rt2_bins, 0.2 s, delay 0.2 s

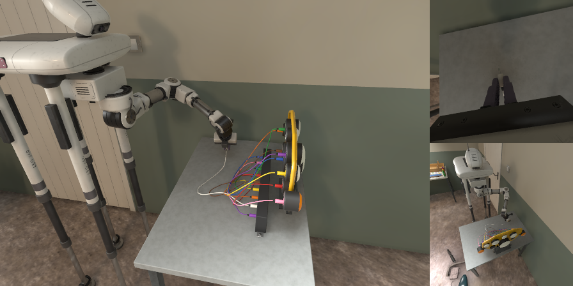R 627 298 803, -3 50 -86, 100 7 0, 10. Base. Camera 843 -855 1517, -20 84 -50, 98 22 -3

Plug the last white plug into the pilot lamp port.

0 143 108 157 128 128 100 255 128 128 128
